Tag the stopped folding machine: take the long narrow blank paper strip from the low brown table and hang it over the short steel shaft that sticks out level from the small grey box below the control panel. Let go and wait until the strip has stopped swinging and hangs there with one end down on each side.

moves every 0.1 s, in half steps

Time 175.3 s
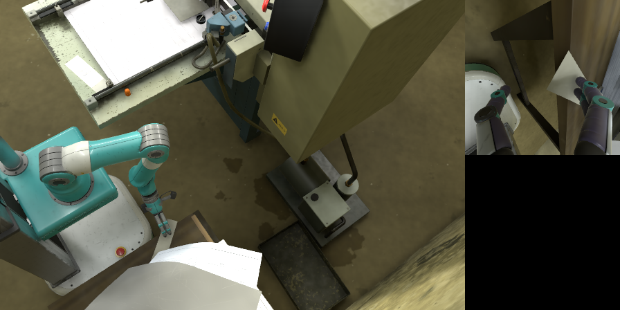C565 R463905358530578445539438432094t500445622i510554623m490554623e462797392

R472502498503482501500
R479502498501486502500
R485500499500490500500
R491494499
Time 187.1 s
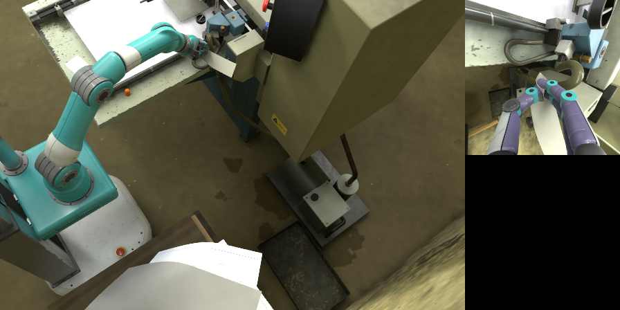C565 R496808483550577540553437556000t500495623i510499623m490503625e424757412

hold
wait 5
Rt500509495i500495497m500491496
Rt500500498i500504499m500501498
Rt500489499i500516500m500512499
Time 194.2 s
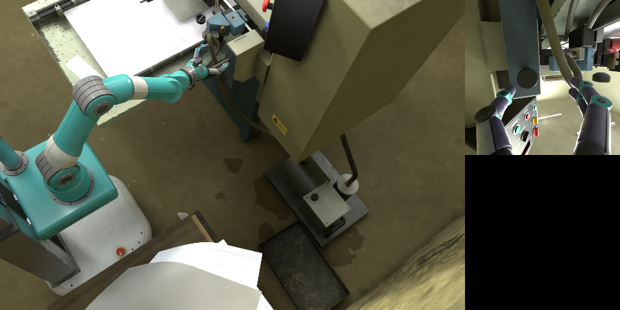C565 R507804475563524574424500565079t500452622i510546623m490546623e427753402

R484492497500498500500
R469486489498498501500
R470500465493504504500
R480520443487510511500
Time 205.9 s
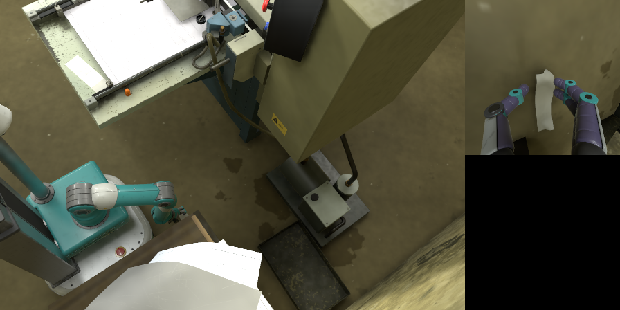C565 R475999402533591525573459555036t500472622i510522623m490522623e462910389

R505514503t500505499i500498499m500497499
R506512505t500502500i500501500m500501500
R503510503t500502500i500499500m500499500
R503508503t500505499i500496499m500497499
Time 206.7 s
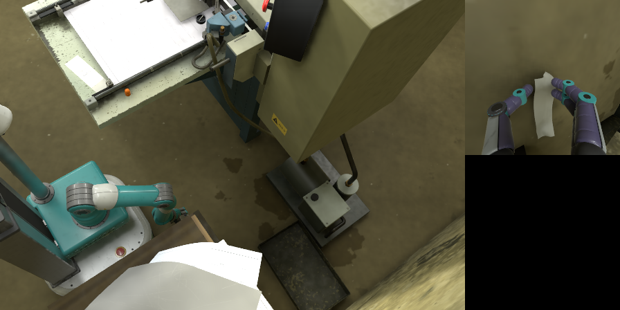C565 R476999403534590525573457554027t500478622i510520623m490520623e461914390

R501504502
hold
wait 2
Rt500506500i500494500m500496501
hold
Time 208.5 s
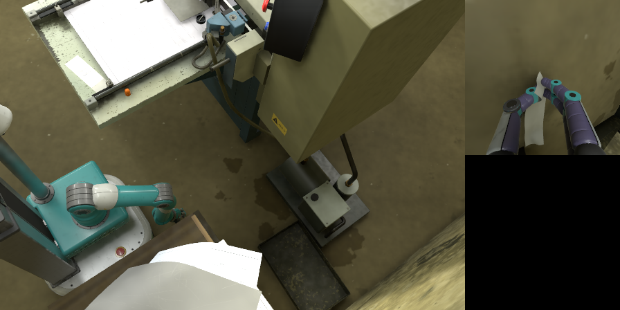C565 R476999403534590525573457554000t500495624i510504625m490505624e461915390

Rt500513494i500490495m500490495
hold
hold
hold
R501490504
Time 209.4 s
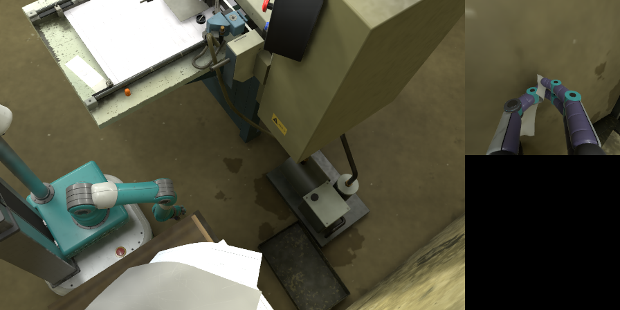C565 R476999406534591525573458554000t500496623i510504624m490504624e462908393

R499438536
R499428542499500503500
R497418549
R497410551
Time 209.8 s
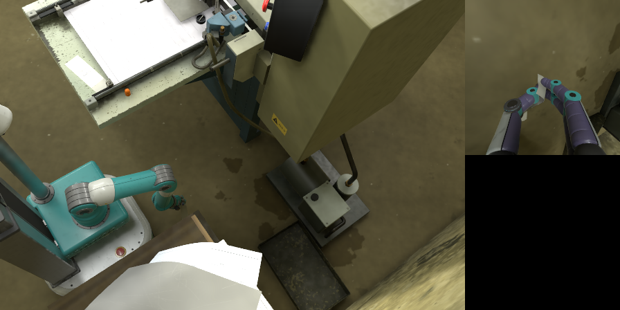C565 R476999415533591524573459555000t500496623i510504624m490504624e461893402

R495406550
R496402547500500500500
R499400544
R502400539499502498500
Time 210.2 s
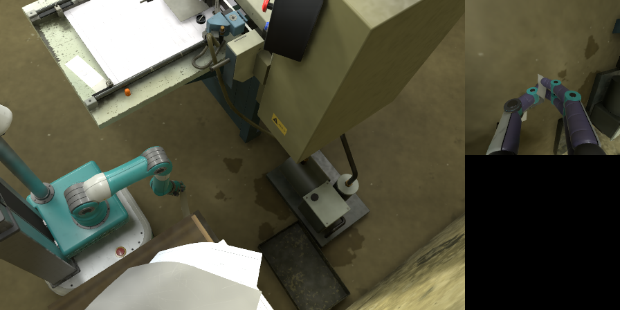C565 R475990425533591524573459555000t500496623i510504624m490504624e455873410

R503398537
R507396534501502497500
R510396530
R513396527501500497500
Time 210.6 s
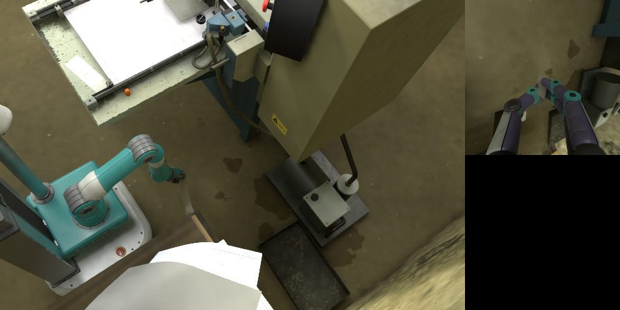C565 R476969432535591524573458553000t500496623i510504624m490504624e446853411

R516396524501500497500
R517396522503500497500
R519400521503500497500
R516424516
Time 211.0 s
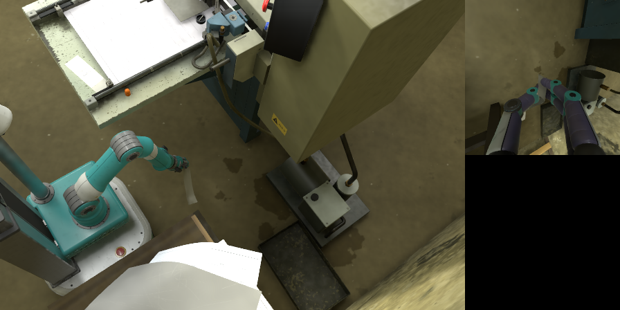C565 R480947436537589526572455552000t500496623i510504624m490504624e435838406

R511454509
R506470506
R508472504499500498500
R508472506
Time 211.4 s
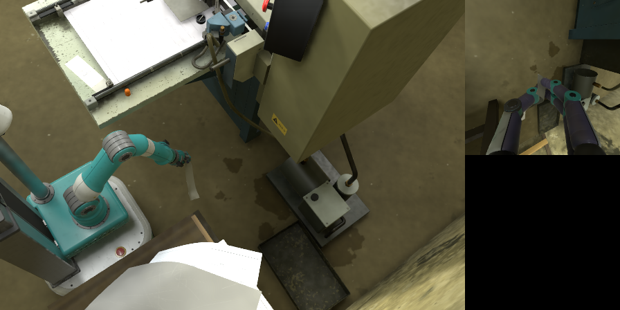C565 R482939438538589526572455552000t500496623i510504624m490504624e430833403

R508472506502500499500
R507470508
R512446511504500499500
R520418517
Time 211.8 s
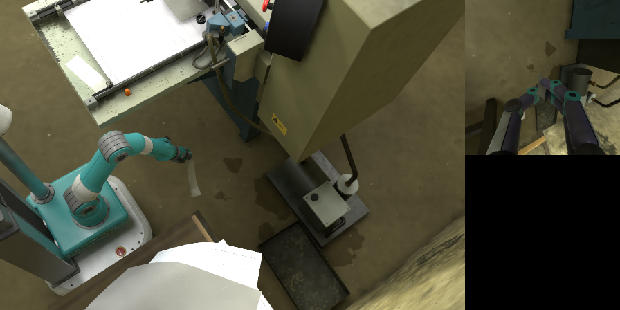C565 R484931440539588526572453552000t500496623i510504624m490504624e427830401

R526400521503498497500
R528396521503498497500
R525394519503500497500
R523392518503500497500
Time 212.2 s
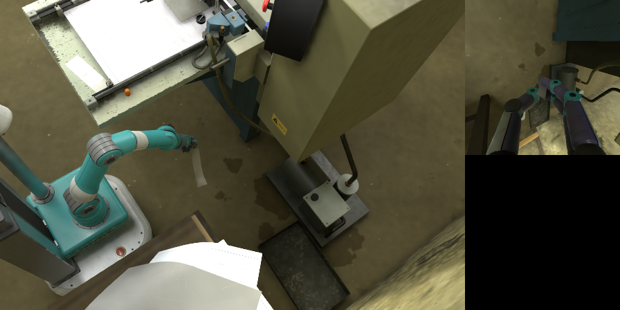C565 R489910444540587529570451551000t500497623i510504624m490504624e420825396

R519396515
R516398510501500497500
R511404507501500497500
R506412505501500497500
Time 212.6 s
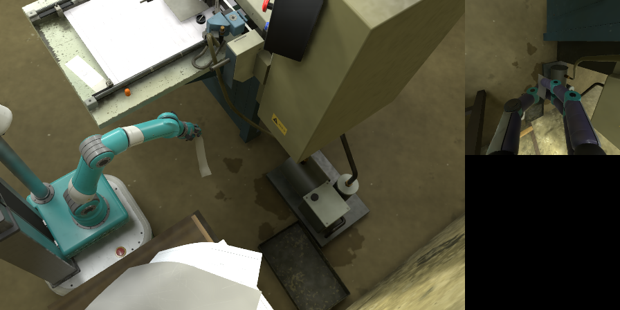C565 R492889446542586530570449551000t500497623i510504624m490504624e416823394

R503424501
R499434498502502499500
R497448499
R497458499502500499500
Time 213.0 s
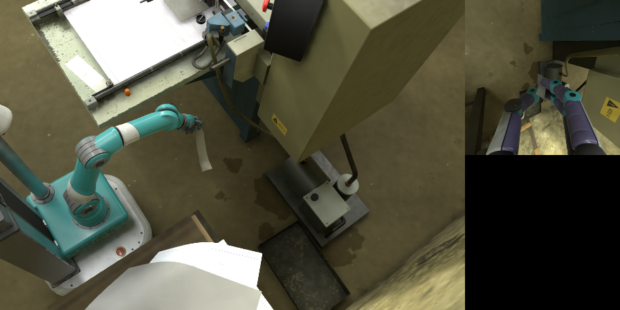C565 R492875446542585530570448549000t500497623i510504624m490504624e413822392

R497474499
hold
hold
hold
R502500499
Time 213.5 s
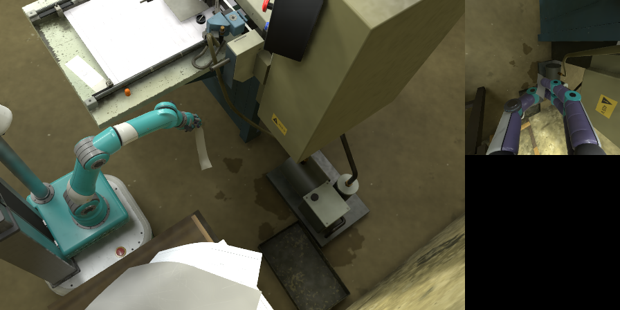C565 R491871446542585531569448549000t500497623i510504624m490504624e413821392

R502494499
R500486500e498486501
R500478500e497474499
R500470500e498464501
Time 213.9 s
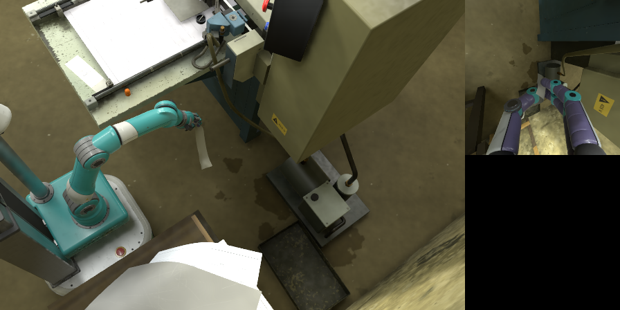C565 R492869446542585531569448549000t500497623i510504624m490504624e413819392

R500462500e500460500
R500454500e498456501
R501448502e498456501
R501444502e500456500
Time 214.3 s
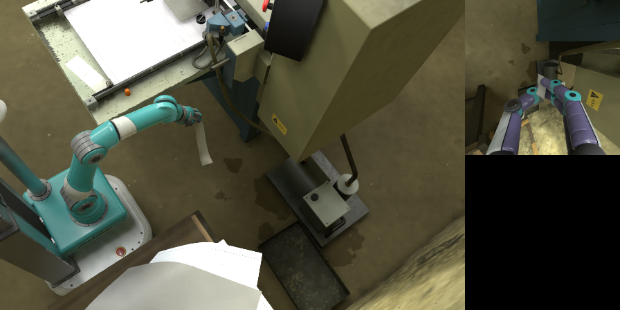C565 R492859446542585531569448549000t500497623i510504624m490504624e413810392

R500450500e497456499
R500456500e497456499
R500458500e497456499
R500456500e497456499
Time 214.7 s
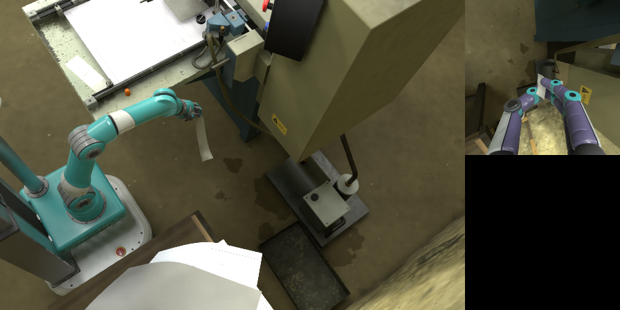C565 R492850446542585531569448549000t500497623i510504624m490504624e413801392

R500456500e497456499
R500458500e499456498
R500456500e500456500
R502456499e500456500
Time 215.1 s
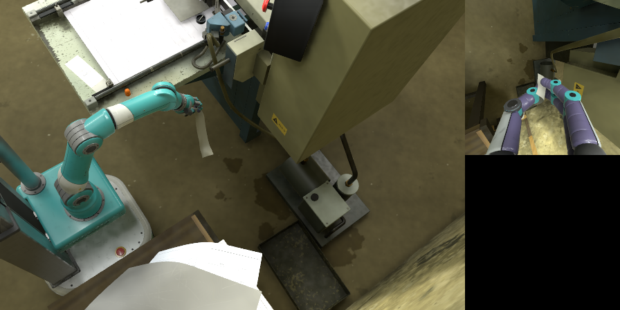C565 R491840446542585531569448549000t500497623i510504624m490504624e413792392

R502456499e500456500
R500458500e497456499
R500454500e497456499
R500456500e497456499
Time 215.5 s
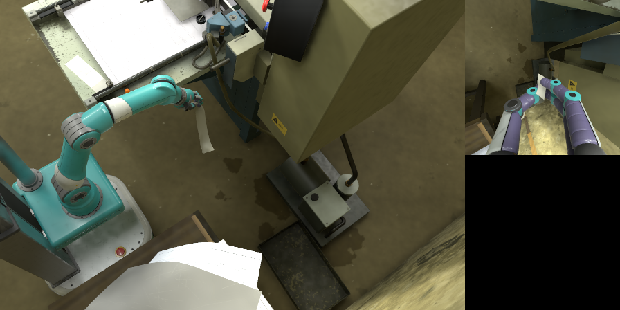C565 R492831446542585531569448549000t500497623i510504624m490504624e413783392

R500456500e498456501
R500458500e497456499
R500454500e498456501
R500458500e500456500
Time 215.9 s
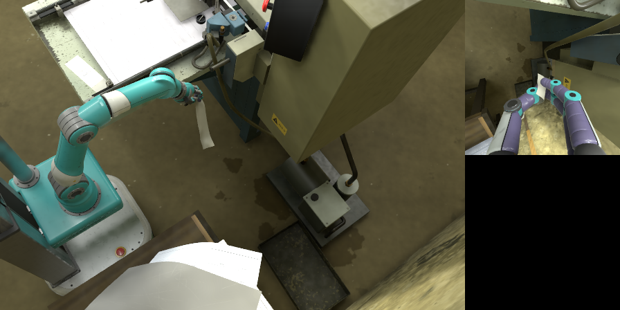C565 R492822446542585531569448549000t500497623i510504624m490504624e413774392

R500456500e498456501
R500458500e500456500
R500456500e500456500
R500456500e500456500
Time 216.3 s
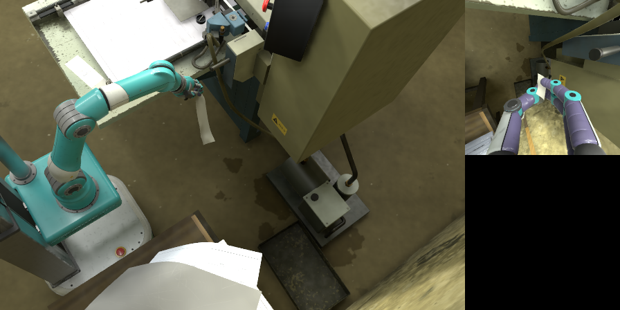C565 R491813446542585531569448549000t500497623i510504624m490504624e413765392

R500454500e500456500
R500456500e500456500
R500456500e500456500
R500456500e500456500
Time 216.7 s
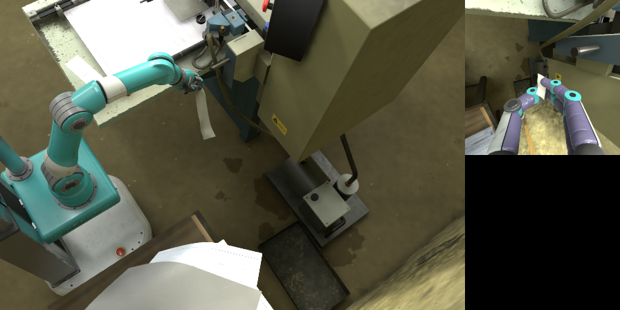C565 R491804446542585531569448549000t500497623i510504624m490504624e413756392

R500458500e500456500
R502462499e500456500
R502468499e500456500
R500476500e498466501
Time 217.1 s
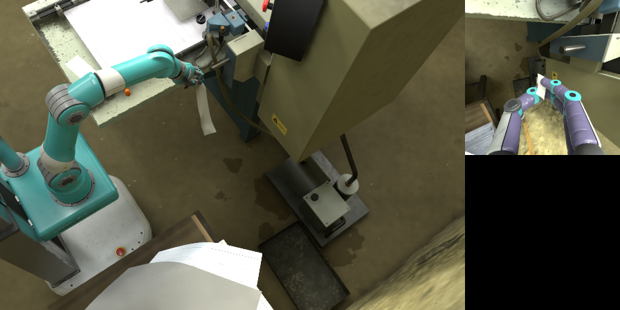C565 R492796446542585531569448549000t500497623i510504624m490504624e413747392

R500484500e497480499
hold
hold
hold
